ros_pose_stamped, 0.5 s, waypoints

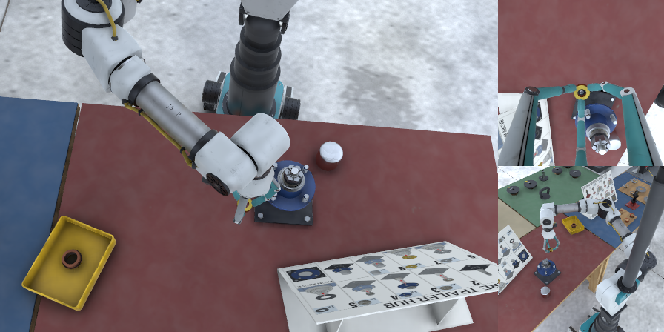R 577 51 122, 1 0 -100, -99 13 -1, 26, tips 0 -17 197, 17 11 198, -18 11 199. Base. Camera 942 42 1116, -42 0 -91, -19 98 9
pose: {position: {x: 0.5773, y: 0.0512, z: 0.1220}, orientation: {x: -0.659, y: 0.752, z: -0.003, w: 0.001}}
gripper: {position: 0.0263}
thumb: {thumb_x: 0.0000, thumb_y: -0.0174, thumb_z: 0.1974}
index: {index_x: 0.0172, index_y: 0.0112, index_z: 0.1983}
middle: {middle_x: -0.0177, middle_y: 0.0108, middle_z: 0.1985}
base: {forward: 0.0000, left: 0.0000, turn_left: 0.000}

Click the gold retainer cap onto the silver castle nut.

pose: {position: {x: 0.5089, y: 0.1241, z: 0.2004}, orientation: {x: -0.706, y: 0.708, z: 0.000, w: -0.001}}
gripper: {position: 0.0291}
thumb: {thumb_x: 0.0000, thumb_y: 0.0110, thumb_z: 0.1859}
index: {index_x: -0.0222, index_y: -0.0132, index_z: 0.1780}
middle: {middle_x: 0.0230, middle_y: -0.0126, middle_z: 0.1775}
base: {forward: -0.0001, left: -0.0001, turn_left: 0.000}
